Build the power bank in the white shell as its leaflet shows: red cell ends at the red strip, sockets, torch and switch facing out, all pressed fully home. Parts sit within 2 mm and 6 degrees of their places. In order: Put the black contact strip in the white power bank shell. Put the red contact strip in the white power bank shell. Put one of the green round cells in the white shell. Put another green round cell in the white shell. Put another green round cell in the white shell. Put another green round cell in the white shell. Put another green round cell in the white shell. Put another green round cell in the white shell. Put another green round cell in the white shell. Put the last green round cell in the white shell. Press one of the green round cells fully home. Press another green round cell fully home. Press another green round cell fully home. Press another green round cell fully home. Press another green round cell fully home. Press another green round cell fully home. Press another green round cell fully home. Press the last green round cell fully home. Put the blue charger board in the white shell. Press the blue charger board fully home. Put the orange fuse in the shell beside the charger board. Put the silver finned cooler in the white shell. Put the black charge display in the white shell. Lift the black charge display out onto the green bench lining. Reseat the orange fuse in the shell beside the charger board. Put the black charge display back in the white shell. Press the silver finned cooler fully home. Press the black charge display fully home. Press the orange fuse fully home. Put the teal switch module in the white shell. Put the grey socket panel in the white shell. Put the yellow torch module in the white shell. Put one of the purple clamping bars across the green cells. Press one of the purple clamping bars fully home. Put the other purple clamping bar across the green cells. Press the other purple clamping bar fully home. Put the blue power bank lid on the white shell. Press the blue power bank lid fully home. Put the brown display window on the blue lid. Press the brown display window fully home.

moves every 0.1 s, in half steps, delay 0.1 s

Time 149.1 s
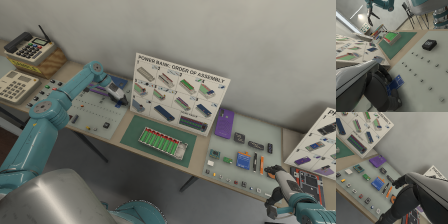C559 R593654269500600500533500594096t515488623i521606624m504606625e587653192 L442691377501600500408500538014t517474607i517434607m506456570e400632323

L498504501
L500486500m500500497
L501466497
L504456486501500502500
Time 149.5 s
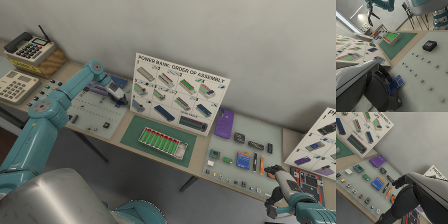C559 R593654270500600500533500594096t515488623i521606624m504606625e587653192 L442688377500600500408500538014t517474607i517434608m506456566e399631323

L509460470502502504500m500499498e447478495
L519466446502504508500e437478489
L529470425503504510500e438480486
L546470413503504510500e455482488
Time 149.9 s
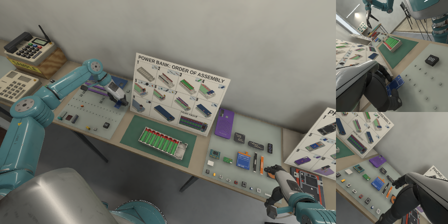C559 R593654270500600500533500594096t515488623i521606624m504606625e587653192 L446680366495600503409494540014t517474607i517434608m506455565e386627321

L562472409504504511500e482480496
L578478414504504511500e510482506
L587482422504502511500e535482513
L594490430504500511500e557486517
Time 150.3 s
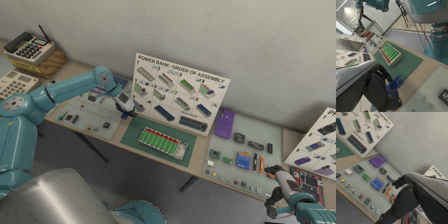C559 R593654269500600500533500594096t515488623i521606624m504606625e587653192 L461675348486599507410484542014t517474607i517434608m506455564e387622322

L600494436504500511500e573486517
L602498437505498509500e584488516
L601504438505498509500e588488511
L601508438504500511500
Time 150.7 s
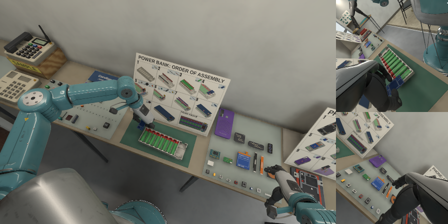C559 R593654270500600500533500594096t515488623i521606624m504606625e587653192 L485675333476597510412474540014t517474607i517434608m506455564e404620325

L601512438504500511500
L601516438506498511500
L599520439506498511500e611496478
L597522440505500509500e612498468
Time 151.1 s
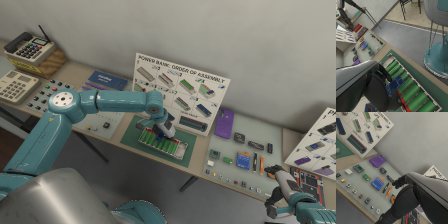C559 R593654270500600500533500594096t515488623i521606624m504606625e588653192 L503678322468594513414466538014t517474607i517434608m506455564e428619323

L595520444505500509500e608512459
L577518453504498507500e587524459
L555514467503498505500e563520465
L530508484
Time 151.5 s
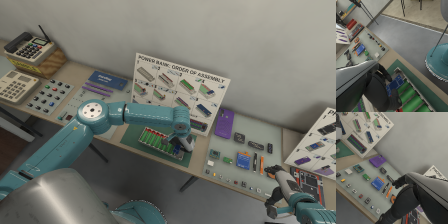C559 R594654270500600500533500594096t515488623i521606624m504606625e587653192 L520681312462591515416459536014t517474607i517434608m506455564e448622315

hold
hold
hold
hold
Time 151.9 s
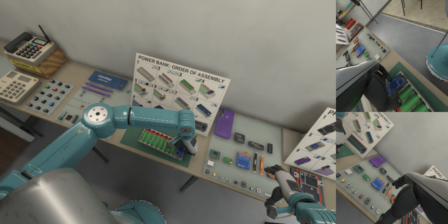C559 R593654269500600500533500594096t515488623i521606624m504606625e587653192 L521682311462591515416459536014t517474607i517434608m506455564e449622314

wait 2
L500506500
L501514502498500501500
L501518502
L501518502498502501500
